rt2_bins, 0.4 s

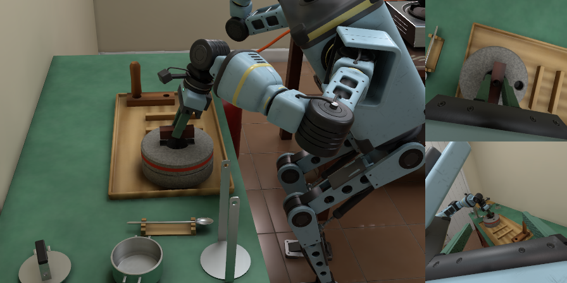R 376 -172 364, 43 90 -7, 90 -43 5, 110. L 522 366 124, 37 4 -93, 11 -99 0, 23. Camera 473 1429 795, -3 -83 -55, -100 2 3

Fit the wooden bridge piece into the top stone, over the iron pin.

0 128 128 128 128 128 128 0 128 127 117 128 128 128 255
